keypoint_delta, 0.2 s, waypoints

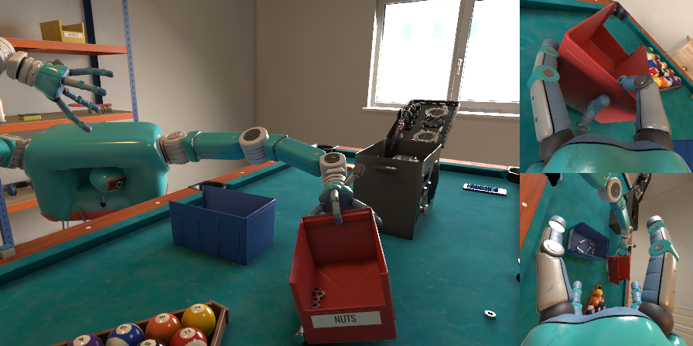R -382 58 836, 82 45 34, 50 -31 -80, 126, tips 0 -73 123, 72 0 123, 0 72 123, -72 0 123. L 170 312 679, -11 36 -93, -30 -90 -31, 2, tips 0 12 111, 78 0 120, 0 -4 102, -84 0 117. Camera 433, 0 27 96, 100 0 0

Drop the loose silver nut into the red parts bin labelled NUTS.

R500500500 L500501501497501501494493498t500493494i497500502m500501504r506500503
